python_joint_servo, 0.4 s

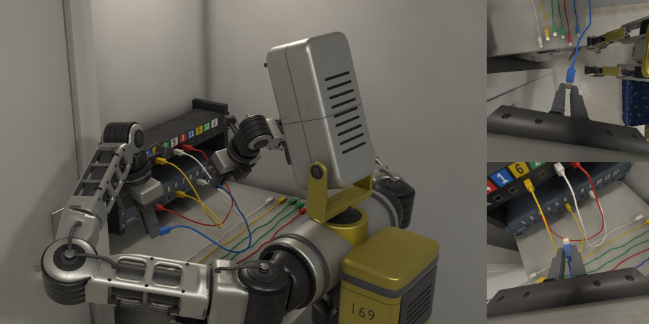R joints 94 44 -70 121 63 -104 79, 476 -173 181, 63 -12 -77, -18 -98 0, 13. L joints 100 43 -68 105 114 -104 -33, 386 135 203, -4 -24 -97, -98 22 -1, 10. Torso joints 324. Base. Camera -525 983 832, 58 -73 -37, -78 -63 0
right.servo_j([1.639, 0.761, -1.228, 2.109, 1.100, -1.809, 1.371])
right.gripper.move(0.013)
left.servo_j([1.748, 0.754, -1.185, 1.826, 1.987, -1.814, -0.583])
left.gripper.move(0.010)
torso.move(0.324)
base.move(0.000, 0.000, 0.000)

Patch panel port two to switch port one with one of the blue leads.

right.servo_j([1.611, 0.582, -1.263, 1.954, 1.069, -1.615, 1.170])
right.gripper.move(0.000)
left.servo_j([1.860, 0.861, -1.249, 1.808, 2.092, -1.862, -0.754])
left.gripper.move(0.000)
